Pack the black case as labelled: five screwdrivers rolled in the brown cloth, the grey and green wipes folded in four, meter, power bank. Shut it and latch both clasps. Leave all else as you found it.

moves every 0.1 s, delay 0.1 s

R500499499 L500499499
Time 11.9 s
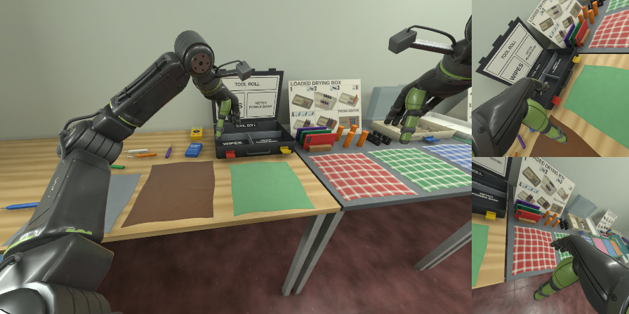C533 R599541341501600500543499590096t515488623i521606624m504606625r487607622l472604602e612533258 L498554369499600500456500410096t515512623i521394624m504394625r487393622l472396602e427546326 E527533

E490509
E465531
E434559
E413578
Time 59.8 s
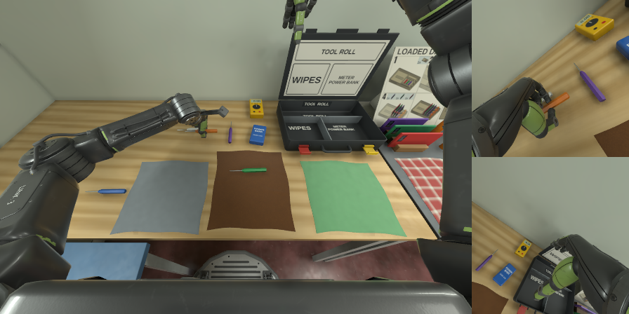C552 R539534373501600500499500600096t515488623i521606624m504606625r487607622l472604602e587526304 L473619370500600502503502400004t518467606i518441608m506456565r490458558l478459553e411573299 E500552

hold
hold
hold
L499499499
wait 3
L510493490e503496503
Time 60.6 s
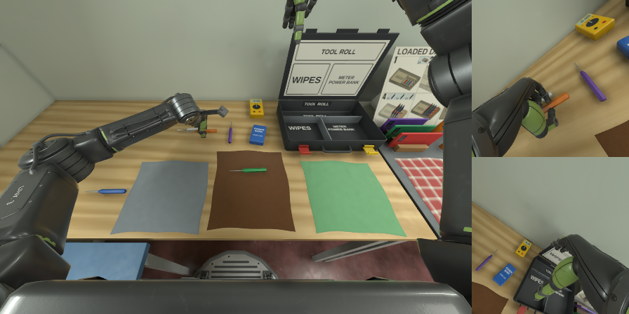C552 R539534373501600500499500600096t515488623i521606624m504606625r487607622l472604602e587526304 L473619370500600502503502400004t518467606i518441608m506456565r490458558l478459553e411573299 E500552

L521488481e506495505
L525489477e508498505
L524494475e509503504
L523498474e509503504
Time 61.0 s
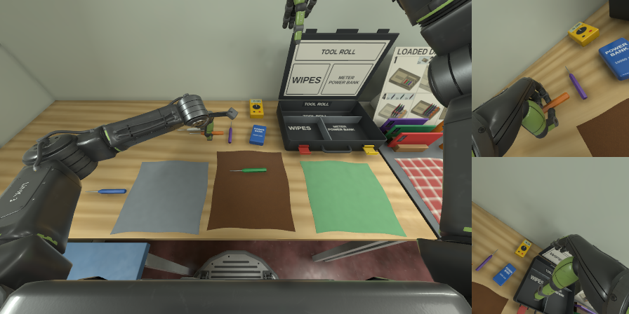C552 R539534373501600500499500600096t515488623i521606624m504606625r487607622l472604602e587526304 L481616363500600502503502400004t518467606i518441608m506456565r490458558l478459553e413572301 E500552

L523500473
L522499474
L523499473
L523500473
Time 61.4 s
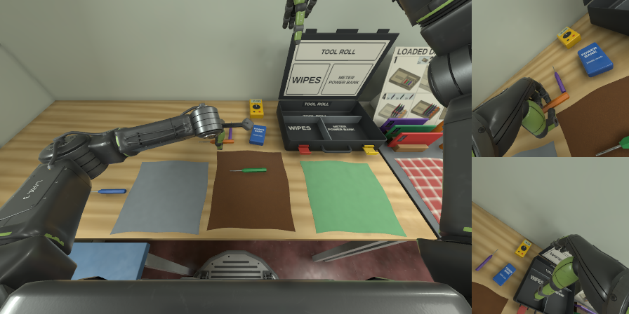C552 R539534373501600500499500600096t515488623i521606624m504606625r487607622l472604602e587526304 L491616351500600502503502400004t518467606i518441608m506456565r490458558l478459553e418574303 E500552

L522500474
L522500474
L522500473
L522500473e521504505
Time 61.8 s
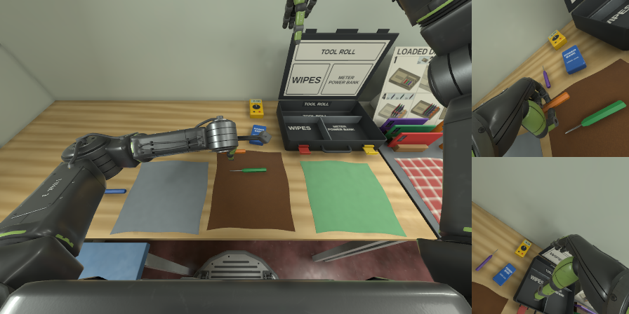C552 R539534373500600500499500600096t515488623i521606624m504606625r487607622l472604602e587526304 L501616340500600502503502400004t518467606i518441608m506456565r490458558l478459553e425577305 E500552

L522500474e523502505
L522499474e524502505
L522500474e525500505
L520506476e523496505
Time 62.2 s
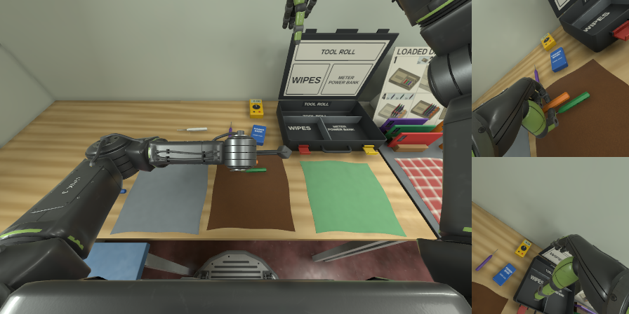C552 R539534374500600500499500600096t515488623i521606624m504606625r487607622l472604602e587526304 L511616329500600502503502400004t518467606i518441608m506456565r490458558l478459553e435578307 E500552

L517513479e520501502
L510519486e512509498
L504521494e505511496
L501517498
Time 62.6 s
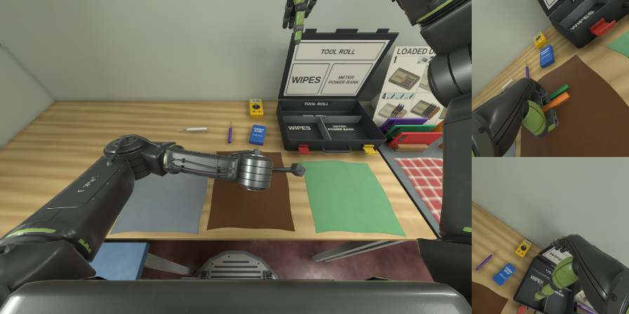C552 R539534374500600500499500600096t515488623i521606624m504606625r487607622l472604602e586526305 L518623322500600502503502400004t518467606i518441608m506456565r490458558l478459553e443579308 E500552

L500512498
L499506498t499498498i501504498r500499499
hold
hold
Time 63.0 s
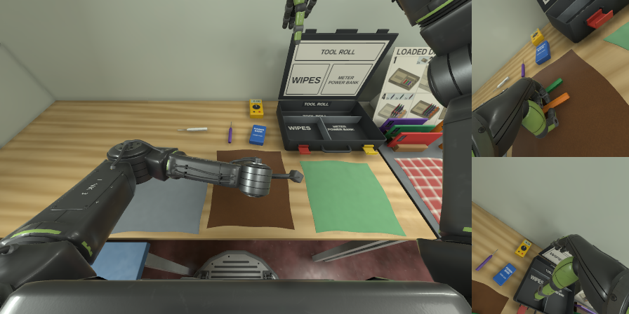C552 R539534374500600500499500600096t515488623i521606624m504606625r487607622l472604602e587526305 L518628321500600502503502400003t518467606i518442607m506456565r490458557l478459553e443582307 E500552

hold
L500499499500499500500
hold
Lt500498499
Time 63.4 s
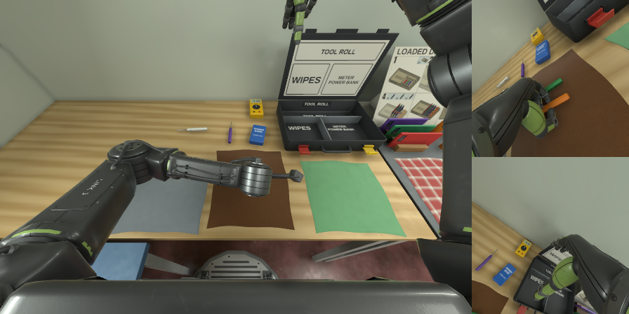C552 R539534374500600500499500600096t515488623i521606624m504606625r487607622l472604602e587526305 L518628321500600502504502400003t517467606i519442607m506456565r490458557l478459553e443583307 E500552

Lt500499500i500501500
Lt500501500i500499500
Lt500504500i500496500
Lt500505501
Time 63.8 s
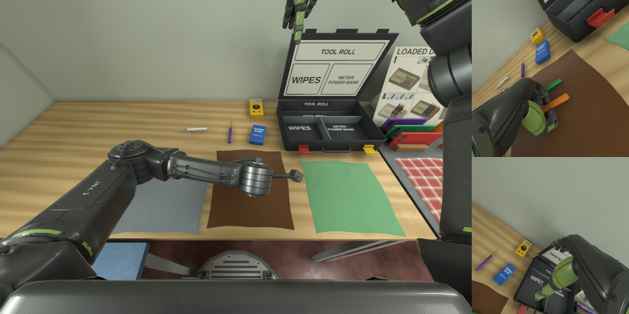C552 R539534374500600500499500600096t515488623i521606624m504606625r487607622l472604602e587526304 L518628321500600502504502400005t517468607i519441608m506456565r490458557l478459553e443583307 E500552

Lt500503500
L499499499
Lt500499499
hold
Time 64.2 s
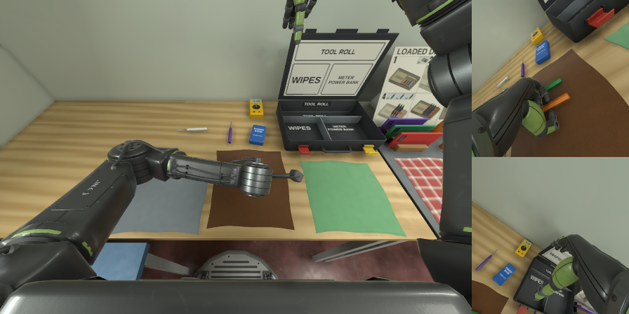C552 R539534374500600500499500600096t515488623i521606624m504606625r487607622l472604602e587526305 L518628321500600502504502400010t517471607i519438607m506456565r490458557l478459553e443583307 E500552

hold
Li499498500r500500501
Lm500500502r500501502l500501501
hold
Ll500500501
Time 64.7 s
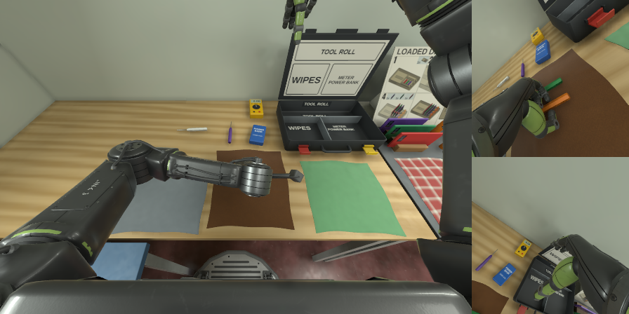C552 R539534374500600500499500600096t515488623i521606624m504606625r487607622l472604602e587526305 L518628321500600502504502400010t517471606i518436607m506456566r490458558l478459553e443583307 E500552

hold
L499498499
L499493499
L499487499m500501502r500500502l500500501
L499481500m500501505r500502503l500500502
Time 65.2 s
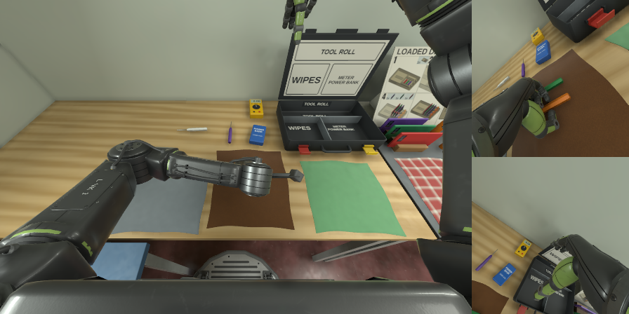C552 R539534374500600500499500600096t515488623i521606624m504606625r487607622l472604602e587526304 L518627321500600502504502400010t517471606i518436607m506456567r490459559l478459554e443582307 E500552

L497478502m500500505r500502503
L490479509m500500505r500502503l501502503
L482483518t500501500i500499500r500500502l501502503e479485503
L475489525500501500500r500500502l501501503
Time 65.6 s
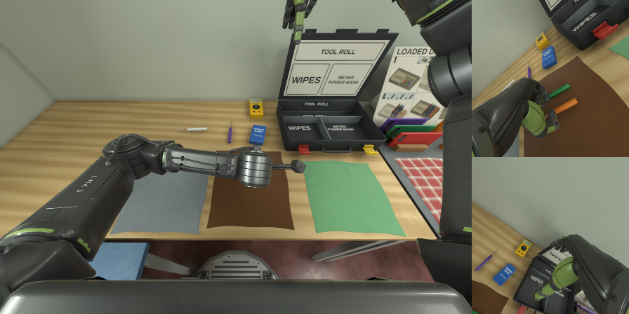C552 R539534374500600500499500600096t515488623i521606624m504606625r487607622l472604602e586526305 L516619323500600502504502400010t517471606i518436607m506456572r490461562l478460556e441578308 E500552

L471495529m500500501r500500502
L470497530r500500502
L470497530i500499500r500499501l500500501
L470497530r500499501
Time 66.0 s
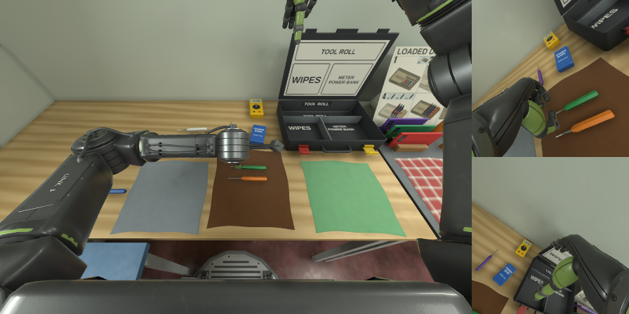C552 R539534374500600500499500600096t515488623i521606624m504606625r487607622l472604602e587526304 L504616336500600502503502400011t517471606i518435608m506457574r490461565l479461559e429574307 E500552

L470497530t500501500e474493492
L471497530e477490493
L471497530
L471498530500501499500
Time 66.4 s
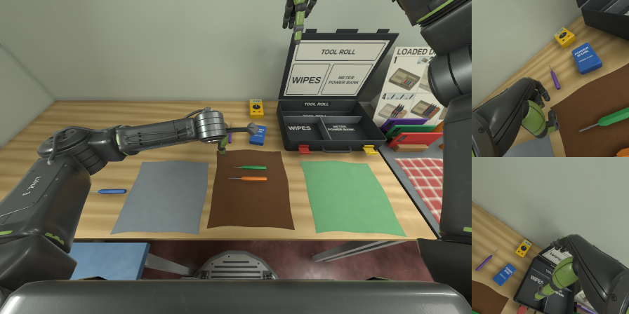C552 R539534373500600500499500600096t515488623i521606624m504606625r487607622l472604602e587526304 L491615349500600502503502400012t517472606i518434608m506457574r490460566l478461560e418570304 E500552

L471497530t500501500i500499500
L470497530501500500500
L470497530
L471497530
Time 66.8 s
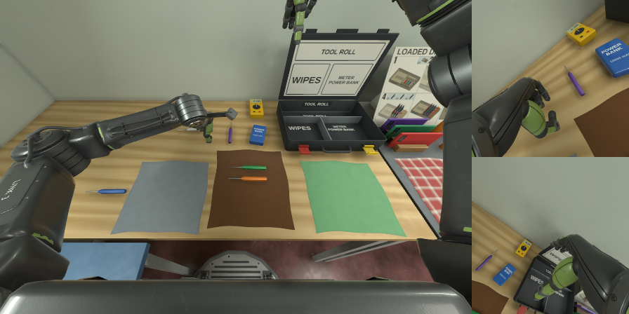C552 R539534373501600500499500600096t515488623i521606624m504606625r487607622l472604602e587526304 L478615363500600501502501400013t517473606i518433608m506457574r490460566l478461560e411569300 E500552

L472498530
L474502527e497496499
L478507522
L485513515
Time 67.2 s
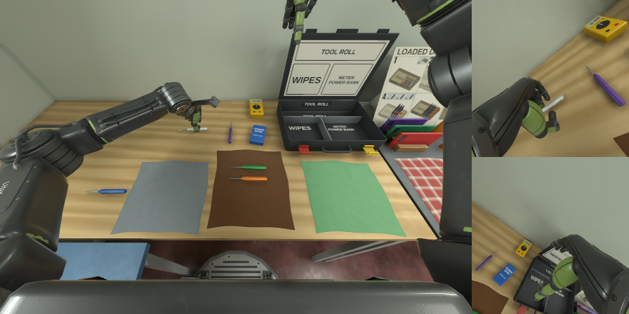C552 R539534373501600500499500600096t515488623i521606624m504606625r487607622l472604602e587526304 L466615376500600501502501400014t517473606i518433608m506457574r490460566l478461560e409567299 E500552

L491517509
L495516504
L498511502
L499505500
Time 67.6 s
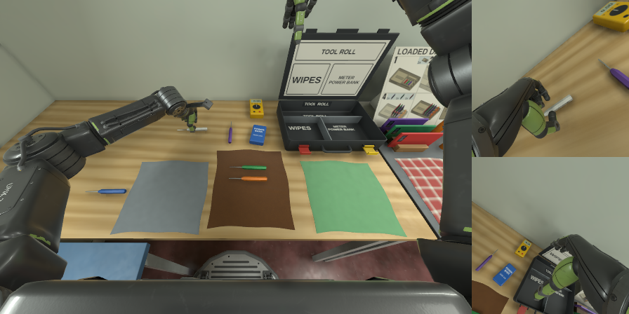C552 R539534373501600500499500600096t515488623i521606624m504606625r487607622l472604602e587526304 L461621381500600502502502400014t517473606i518433608m506457574r490460566l478461560e409569299 E500552

hold
hold
hold
hold
L501506500
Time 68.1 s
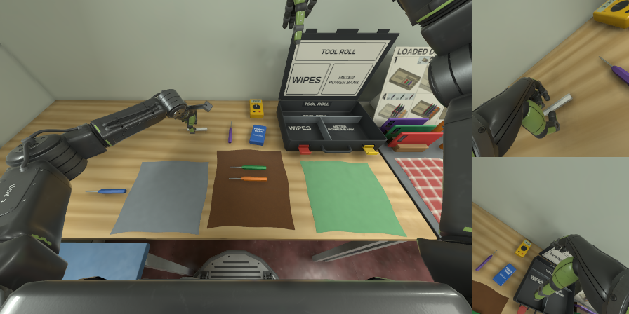C552 R539534373501600500499500600096t515488623i521606624m504606625r487607622l472604602e587526304 L460623382500600502502502400014t517473606i518433608m506457574r490460566l478461560e409570299 E500552

L501514500
L500514500
L500510500
hold
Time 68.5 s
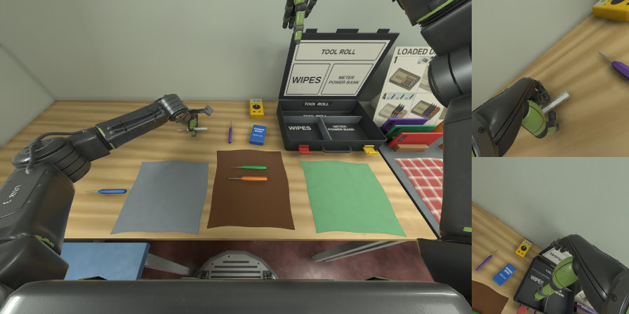C552 R539534373501600500499500600096t515488623i521606624m504606625r487607622l472604602e587526304 L460628382500600502502502400014t517473606i518433608m506457574r490460566l478461560e410573299 E500552

hold
hold
Lt500496501i500504501
hold
Li500505500
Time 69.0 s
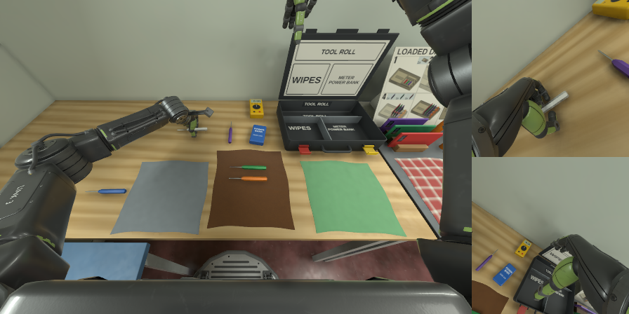C552 R539534373501600500499500600096t515488623i521606624m504606625r487607622l472604602e587526304 L460629382500600502502502400013t517473606i518434607m506457574r490460566l478461560e410573299 E500552

Lt500497500i500505500
Li500505500
L500501499t500498500i500505500
Li500501500
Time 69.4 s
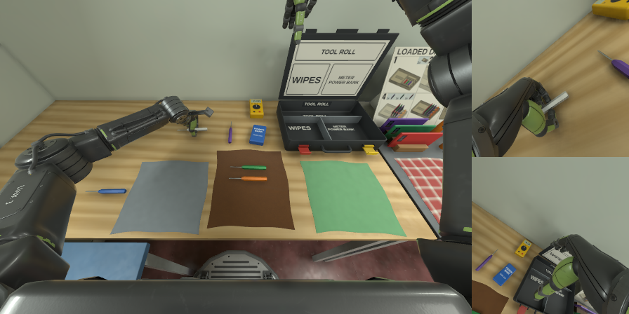C552 R539534373501600500499500600096t515488623i521606624m504606625r487607622l472604602e587526305 L460629382500600502502502400005t517469606i518440608m506457574r490460566l478461560e410573299 E500552

Lt500500499i500501499r500500499
Lt501498498i501503498m500500497r500500497l501500497
hold
Lt501497499i501504499m500500497r500500497
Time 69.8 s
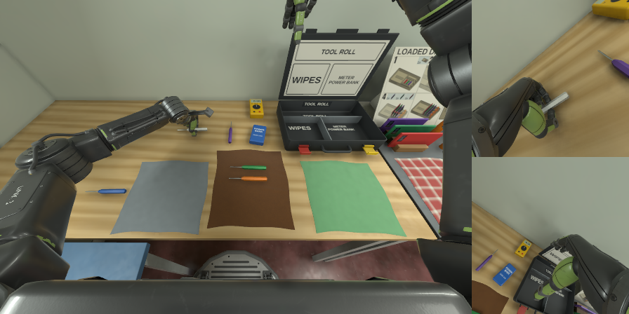C552 R539534373501600500499500600096t515488623i521606624m504606625r487607622l472604602e587526304 L460629382500600502502502400004t518468605i518441607m506457572r490460564l479461558e410573299 E500552

Lm500500497r500500497l501500498
L500500498500501500500m500500497l501500498
Lm500500497r500500497l500500498
Lm500500497l500500498
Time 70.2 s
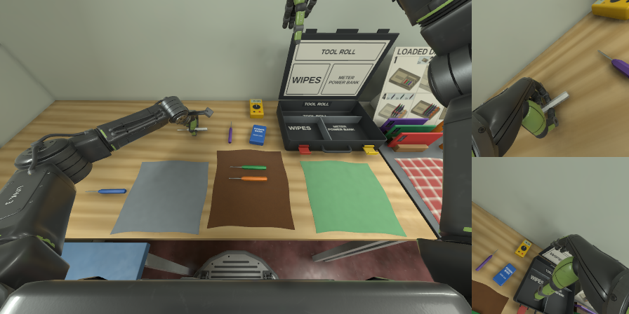C552 R539534373501600500499500600096t515488623i521606624m504606625r487607622l472604602e587526304 L460629382500600502501502400003t518467606i519441607m507457569r490460561l479461555e410573299 E500552

hold
Lm500500497r500499498l500499498
hold
hold
Lt499499499m500499499r500499499l500499499
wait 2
L500497499
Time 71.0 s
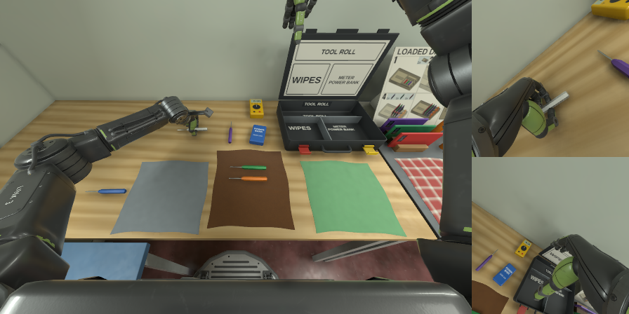C552 R539534373501600500499500600096t515488623i521606624m504606625r487607622l472604602e587526304 L460629382500600502501502400003t518467606i519441607m507456564r490459558l478459552e410573299 E500552

L500493499
L500489499
L500488499
L501489499
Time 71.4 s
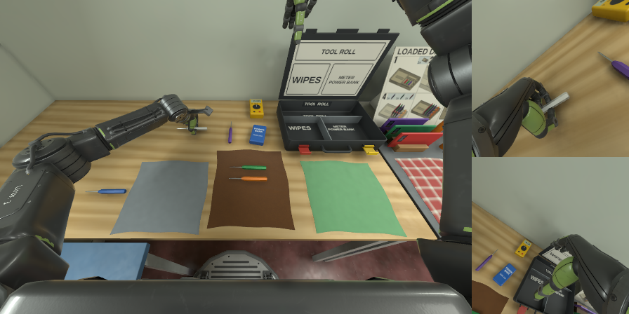C552 R539534373501600500499500600096t515488623i521606624m504606625r487607622l472604602e587526304 L460627382500600502501502400004t517467606i519441608m507456564r490459557l478459552e410572299 E500552

L501490499
L500490499
L500489499
L500489499e500493502
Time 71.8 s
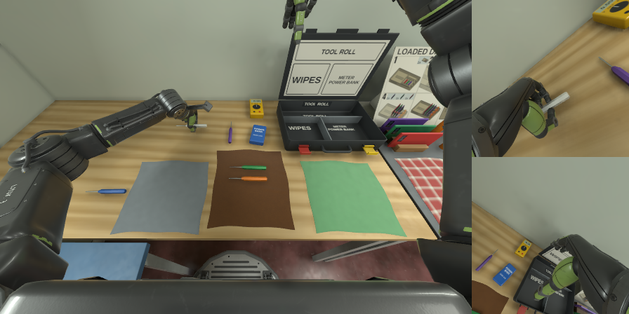C552 R539534373501600500499500600096t515488623i521606624m504606625r487607622l472604602e587526304 L460623382500600502501502400004t517467606i519441608m507456564r490459557l478459552e409571299 E500552

L500490499e500493502
L500494499
hold
hold
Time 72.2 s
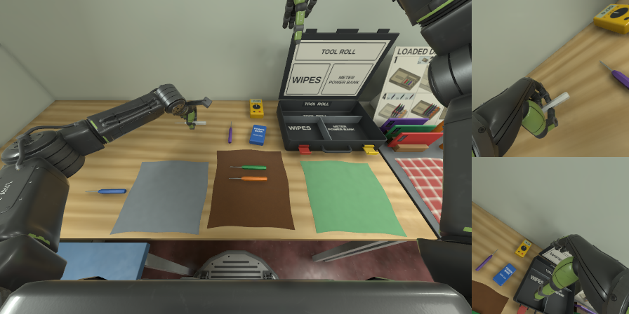C552 R539534373501600500499500600096t515488623i521606624m504606625r487607622l472604602e587526304 L460619382500600502501502400004t517467606i519441608m507456564r490459557l478459552e409568299 E500552

L510492489
L520485479
L524485476
L525491475
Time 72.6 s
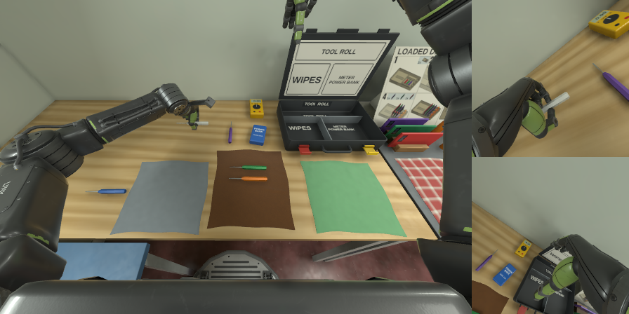C552 R539534373501600500499500600096t515488623i521606624m504606625r487607622l472604602e587526304 L465616378500600502501502400004t517467606i519441608m507456564r490459557l478459552e409568299 E500552

L526496475
L526498475
L526499474499501500500
L526500474e509500505
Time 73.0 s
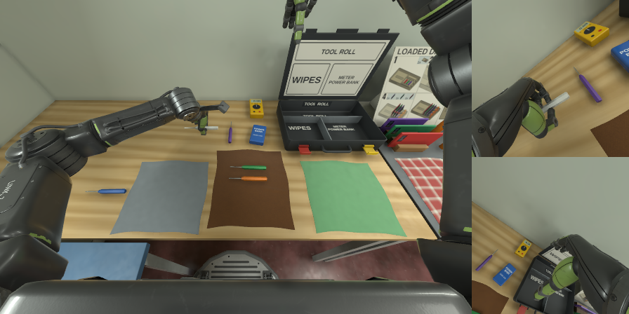C552 R539534373501600500499500600096t515488623i521606624m504606625r487607622l472604602e587526304 L476614367500600502502502400004t517467606i519441608m507456564r490459557l478459552e411568300 E500552

L526500474500501500500
L526499474
L525500474
L525499475499501500500
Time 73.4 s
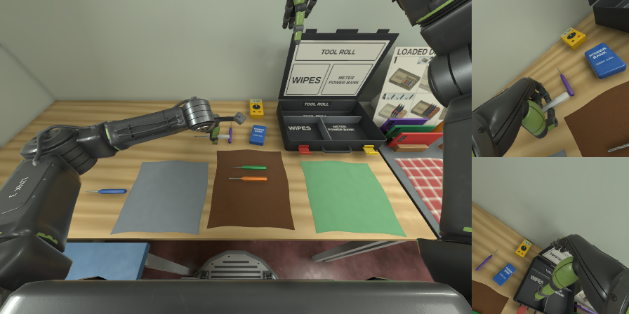C552 R539534373501600500499500600096t515488623i521606624m504606625r487607622l472604602e587526304 L487614356500600502500502400004t517467606i519441608m507456564r490459557l478459552e415569303 E500552

L526499475
L526499474500501500500
L525500474
L525500475e522501507
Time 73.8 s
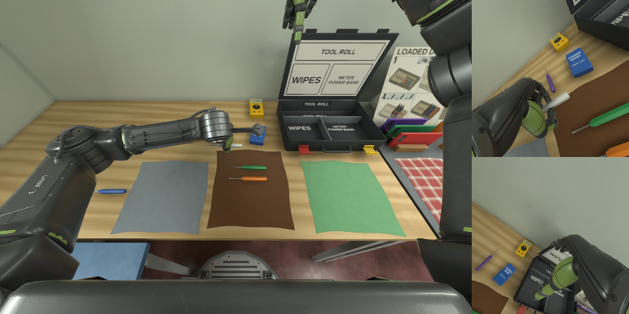C552 R539534373501600500499500600096t515488623i521606624m504606625r487607622l472604602e587526304 L499614345500600502499502400004t517467606i519441608m507456564r490459557l478459552e423572305 E500552

L525499474
L525499474500501500500
L525503475
L523507477
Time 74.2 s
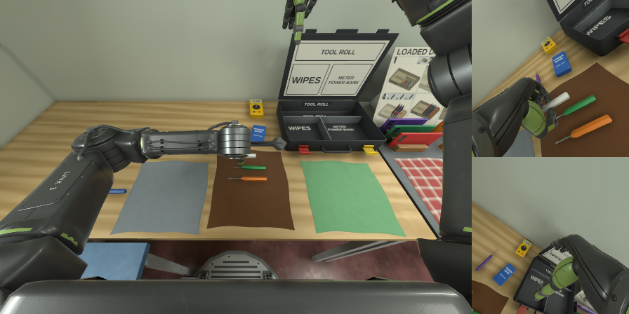C552 R539534373500600500499500600096t515488623i521606624m504606625r487607622l472604602e587526304 L510615334500600502498502400004t517467606i519441608m507456564r490459557l478459552e433573308 E500552

L516513484
L508518491t501499500i500505498r499499500
L503518496500501500500
L501513498
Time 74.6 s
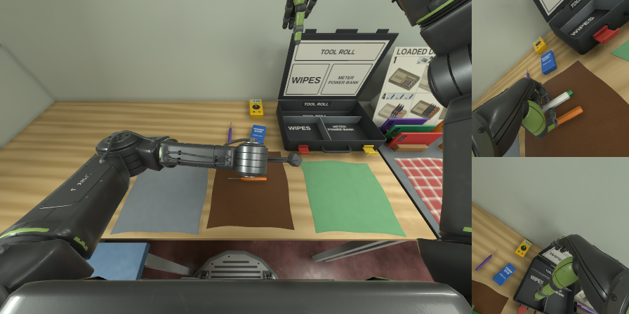C552 R539534374500600500499500600096t515488623i521606624m504606625r487607622l472604602e587526305 L517620328500600502498502400004t518467606i519441608m507456564r490458557l478459552e440578308 E500552

L500506498
L500501499
hold
hold
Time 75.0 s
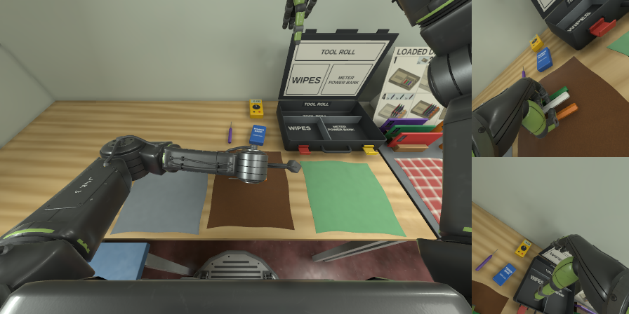C552 R539534374500600500499500600096t515488623i521606624m504606625r487607622l472604602e587526304 L518624327500600502497502400004t518468607i518442607m507456564r490458557l478459552e441580308 E500552

hold
hold
hold
L498498500
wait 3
L500501499t499498498i500503499
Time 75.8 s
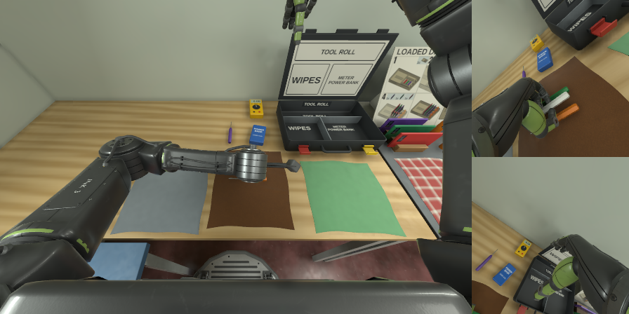C552 R539534374500600500499500600096t515488623i521606624m504606625r487607622l472604602e587526304 L518624327500600502497502400004t518468607i518442607m507456564r490458557l478459552e440580308 E500552

L500503499e501498501
hold
Lt500496498i501505498
hold
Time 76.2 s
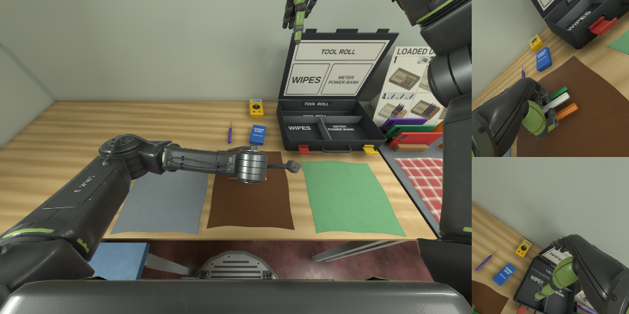C552 R539534374500600500499500600096t515488623i521606624m504606625r487607622l472604602e587526304 L518625327500600502497502400003t518467606i518442608m507456564r490458557l478459552e440579308 E500552

hold
Lt500498499i500502499
L499499499t500500499i500499500
Lt500502500i500497500
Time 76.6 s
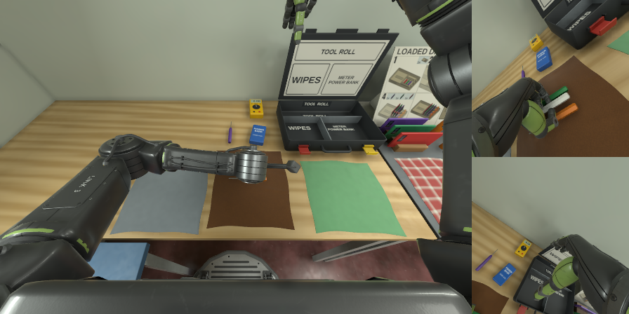C552 R539534374500600500499500600096t515488623i521606624m504606625r487607622l472604602e587526304 L518625327500600502497502400003t518467607i518442608m507456564r490458557l478459552e441579308 E500552

Lt500505501i500496500
Lt500506500i499494499m500501503r500500502l500500502
Lt500503500i499495500m500501506r500500503
Lm500501507r500501504l501502505
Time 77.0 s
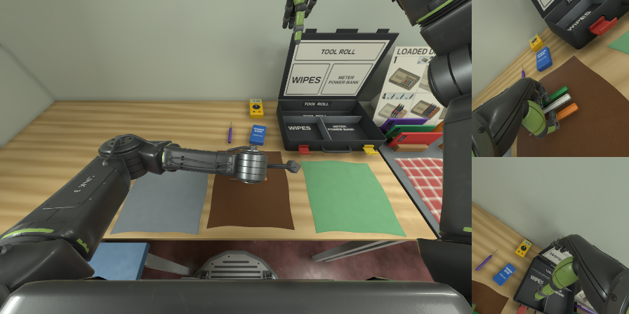C552 R539534374500600500499500600096t515488623i521606624m504606625r487607622l472604602e587526304 L518625327500600502497502400011t518472607i518436607m507456565r490458558l478459553e440579308 E500552

Lm500500506r500500504
Lm500500504l500500503
Lm500500503r500500502l500500502
Lr500500502l500500502
Lt499499500
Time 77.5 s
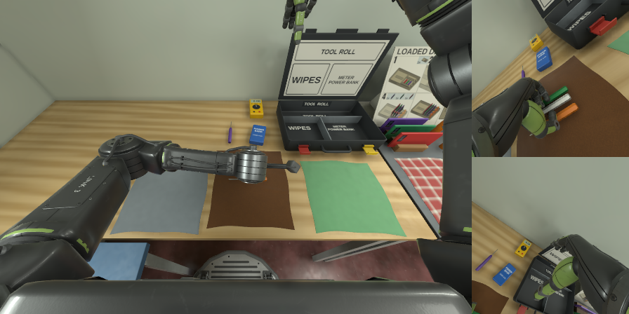C552 R539534374500600500499500600096t515488623i521606624m504606625r487607622l472604602e587526304 L518625327500600502497502400011t518472607i517434608m507457573r490458563l478460558e440579308 E500552

Lr500501501
Lr500501501l501500501
hold
L499496499r500501501
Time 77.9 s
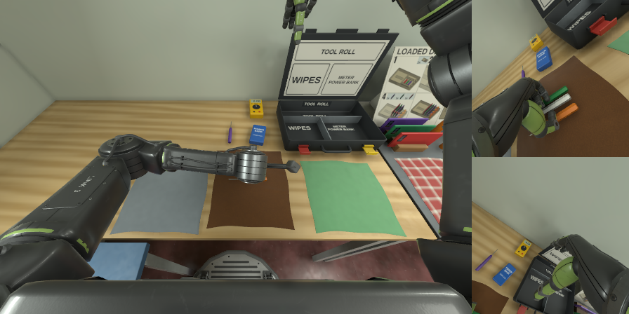C552 R539534374500600500499500600096t515488623i521606624m504606625r487607622l472604602e587526304 L518625327500600502497502400011t517471607i517434608m507457574r490459565l479461559e440579308 E500552

L499492499
L499486500
L498480502
L497481505500503500500
